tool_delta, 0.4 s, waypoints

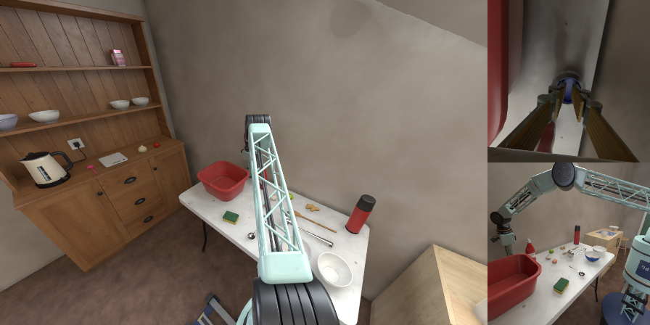R 62 828 1169, 4 100 5, 61 -7 79, 22. Base. Camera 1633, 0 53 85, 100 0 0

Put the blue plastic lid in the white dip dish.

R500499528500500500499 B500500500
